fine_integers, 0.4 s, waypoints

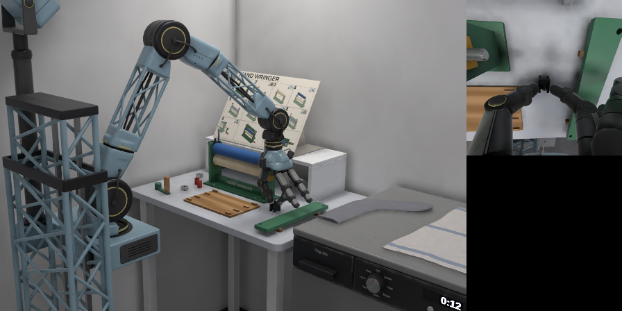R 626 -191 47, 0 -6 -100, -3 -100 6, 20, tips 0 -23 176, 30 125 157, 0 21 178, -30 120 161. Camera -938 -1503 754, 69 67 -26, 70 -72 0
62575,-19106,4701,30860,-444,57,2026,0,-2291,17573,3034,12503,15668,0,2065,17779,-3034,12040,16081

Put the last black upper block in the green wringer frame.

62589,-19156,4574,30856,-447,79,724,0,-1513,17571,3034,12526,15687,0,1442,17778,-3034,12426,15707
